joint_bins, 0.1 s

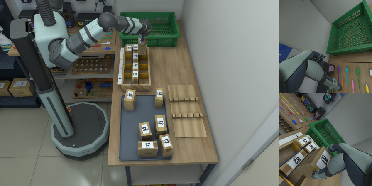R joints 126 5 21 75 -16 -35 -53, 582 -24 211, -1 -1 -100, 33 94 -1, 65, tips 13 0 105, 20 77 105, 5 78 105, -8 36 47. L joints 161 -12 -49 133 -29 -2 1, 399 390 282, 1 0 -100, -88 -47 -1, 81, tips 13 10 103, 18 -89 104, 3 -89 105, -11 -90 102. Torso joints 743. Base. Camera 165 -1146 1098, 21 61 -77, 94 -33 0

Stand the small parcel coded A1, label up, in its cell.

117 118 133 105 131 120 133 160 128 128 128 128 128 128 128 128 128 128 128 128 128 128 128 128 128 128 128 255 128 128 128 128 128 128 128 128 128 128 128 128 128 128 128 128
